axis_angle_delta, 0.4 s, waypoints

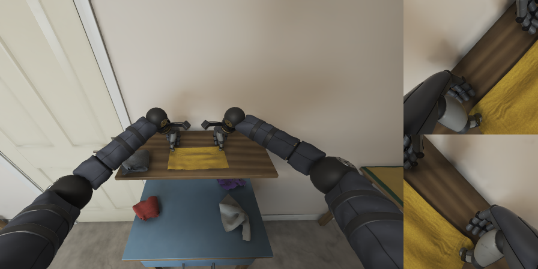R 687 -82 1143, -9 -2 -100, 97 22 -9, 35, tips 15 22 124, 21 72 126, 4 72 125, -13 72 122, -28 74 109. L 682 126 1144, -9 3 -100, -98 20 9, 35, tips 15 -22 124, 21 -72 125, 4 -71 125, -13 -72 122, -28 -74 109. Base. Head 0 38. Camera 137 0 1638, 79 0 -62, 0 -100 0

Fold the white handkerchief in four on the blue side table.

right position: 0.3 -0.1 3.5; gripper: 3.4; thumb: 0.0 0.0 0.0; index: 0.0 0.0 0.0; middle: 0.0 0.0 -0.1; ring: 0.0 0.0 0.0; little: 0.0 0.0 0.0
left position: 0.4 -0.2 3.4; rotation: -0.02 -0.04 -1.00 1.0; thumb: 0.0 0.0 0.0; index: 0.0 0.0 0.0; middle: 0.0 0.0 0.1; ring: 0.0 0.0 0.0; little: 0.0 -0.1 0.1
base: 0.0 0.0 0.0
head: 0.1 -0.1
